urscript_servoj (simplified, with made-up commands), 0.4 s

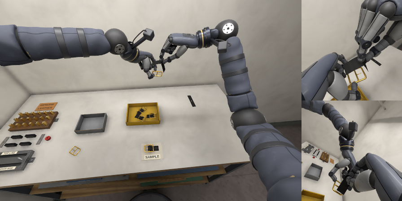R joints 63 20 -20 83 95 -84 -36, 578 -53 393, 7 55 -83, 11 82 56, 0, tips 16 42 123, 16 56 124, 6 45 62, -10 43 56, -22 42 51. L joints 114 29 -110 94 94 -39 65, 589 -18 318, -12 -45 -88, -97 24 1, 21, tips 18 -21 107, 17 -70 108, 6 -44 67, -10 -42 59, -21 -41 53. Torso joints 768. Base. Head 0 46. Camera 131 0 621, 69 0 -72, 0 -100 0
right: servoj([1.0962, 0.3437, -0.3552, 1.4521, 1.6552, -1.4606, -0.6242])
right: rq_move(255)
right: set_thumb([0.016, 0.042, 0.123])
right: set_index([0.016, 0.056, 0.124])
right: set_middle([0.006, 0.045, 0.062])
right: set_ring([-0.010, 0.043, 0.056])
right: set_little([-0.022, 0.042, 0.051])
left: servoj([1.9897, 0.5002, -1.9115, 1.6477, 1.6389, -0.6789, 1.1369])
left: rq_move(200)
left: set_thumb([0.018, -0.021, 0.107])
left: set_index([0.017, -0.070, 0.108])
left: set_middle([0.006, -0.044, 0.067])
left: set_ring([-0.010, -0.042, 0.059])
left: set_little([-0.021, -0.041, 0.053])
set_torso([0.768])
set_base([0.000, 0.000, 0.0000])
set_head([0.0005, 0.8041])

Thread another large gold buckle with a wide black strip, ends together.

right: servoj([1.0225, 0.2971, -0.2672, 1.3610, 1.7939, -1.4694, -0.7753])
right: set_thumb([0.016, 0.047, 0.121])
right: set_index([0.017, 0.049, 0.122])
right: set_middle([0.006, 0.045, 0.063])
right: set_ring([-0.010, 0.042, 0.056])
right: set_little([-0.021, 0.041, 0.052])
left: servoj([1.9894, 0.5002, -1.9113, 1.6471, 1.6396, -0.6790, 1.1359])
left: rq_move(239)
left: set_thumb([0.017, -0.023, 0.106])
left: set_index([0.018, -0.066, 0.107])
left: set_middle([0.006, -0.044, 0.066])
set_base([0.000, 0.000, -0.0002])
